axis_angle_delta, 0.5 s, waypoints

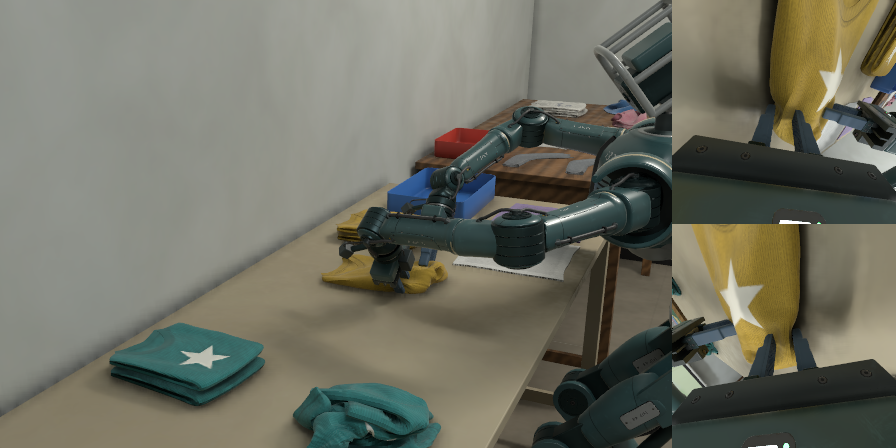R 477 166 28, -1 64 -77, 0 -77 -64, 25. L 487 291 28, -1 -65 -76, 1 -76 65, 25. Base. Camera -100 1839 676, 41 -86 -30, -90 -43 0

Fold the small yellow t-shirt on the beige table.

right position: 0.0 -0.5 -0.5; gripper: 0.5
left position: -0.1 0.6 -0.6; rotation: 0.12 -0.99 -0.01 0.5; gripper: 0.5
base: 0.0 0.0 0.0
